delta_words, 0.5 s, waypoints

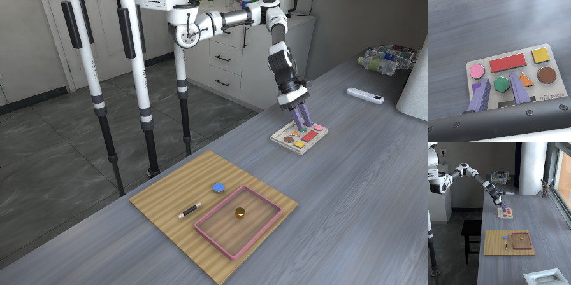R 309 540 847, 41 82 -40, -70 1 -71, 36. Base. Camera 1362, 0 59 81, 100 0 0

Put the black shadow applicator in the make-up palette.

R left 6 up 12 near 5 open 39 B500500500
